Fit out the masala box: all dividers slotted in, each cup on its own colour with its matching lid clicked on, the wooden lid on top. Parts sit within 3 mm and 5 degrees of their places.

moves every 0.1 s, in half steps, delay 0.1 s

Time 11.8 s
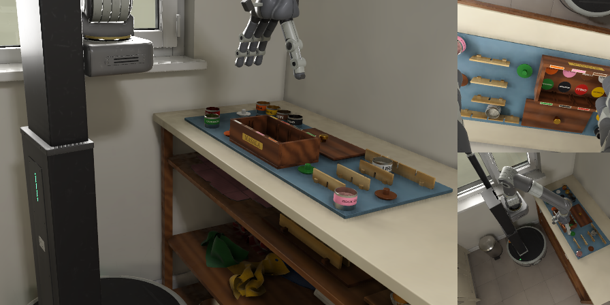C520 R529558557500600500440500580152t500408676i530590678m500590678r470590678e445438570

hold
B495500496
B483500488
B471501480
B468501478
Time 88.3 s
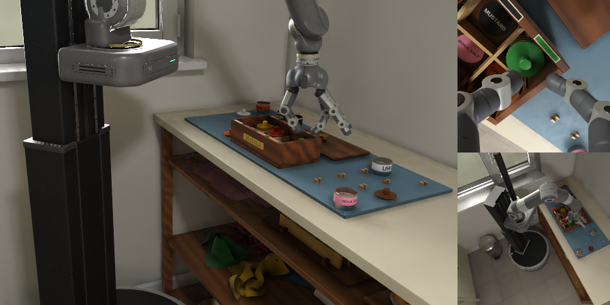C520 R559606591505600499596494473025t500476675i530611668m500523678r470616664e503460559

R575498399i500514489
R579500393500504502500
R577500393500504502500r500501499
R577500393500502502500i500505496
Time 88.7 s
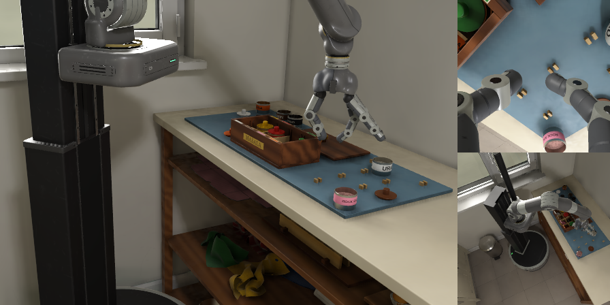C520 R575605570503600500596497471026t500475675i530620661m500524678r470624657e506467546

R577502391500502502500e521556452
R577504395500504502500e521562458
R571510403e526566470
R555536425498502500500e528570480
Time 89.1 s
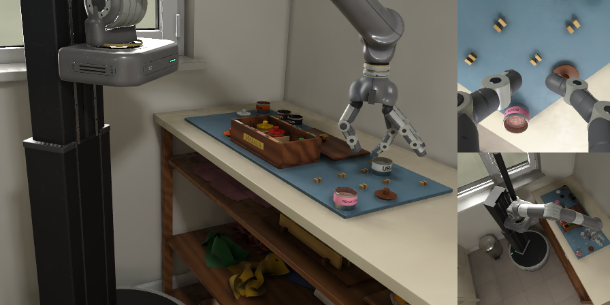C520 R592605546500600500595500469026t500475675i530625657m500524678r470625657e511480536

R537562450
R520566476
R506554494
R500530502
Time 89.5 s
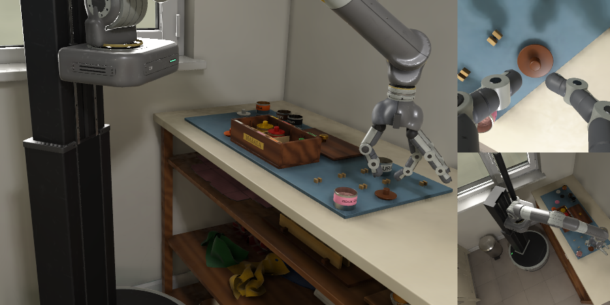C520 R601616534499600500595501468026t500475675i530625657m500524678r470625657e517495533

hold
hold
hold
hold
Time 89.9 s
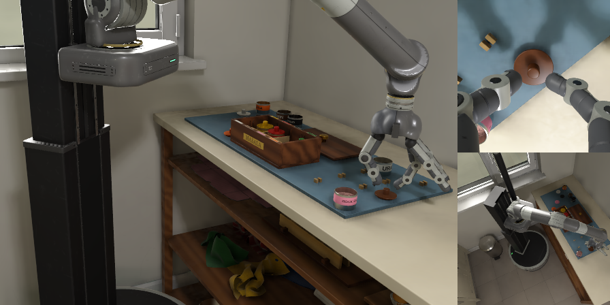C520 R601620534500600500595500468026t500475675i530625657m500524678r470625657e518497533

hold
R500500502
hold
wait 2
R500514500t500504500m500495500
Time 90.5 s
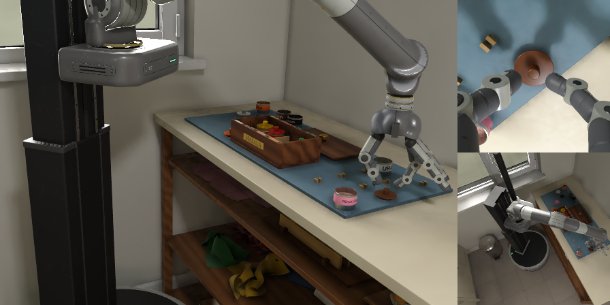C520 R601620534500600499595500468026t500475675i530625657m500524678r470625657e518497533

R500526500
R500522500502500502500t500504500m500495500
R502510500t500504500m500495500
Rt500504500m500495500
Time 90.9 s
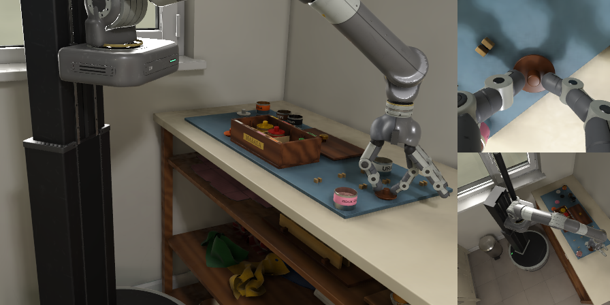C520 R601624534499600500595501468017t500479675i530625657m500518678r470625657e519500533

Rt500504501m500495500
Rt500499500m500498499
Rt500506497i500496503m500489495r500496503
Rt500512495i500493506m500480491r500493506
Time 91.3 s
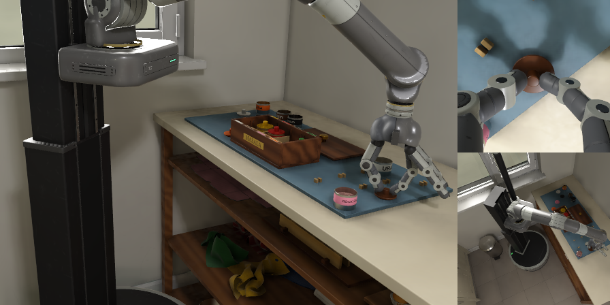C520 R601624534499600500595501468012t500480676i530625657m500516678r470625657e519500533

Rt500516493i500493506m500475488r500493506
Ri500492506r500492506
Rt500516493i500492506r500492506
R498488502i500492506r500492506
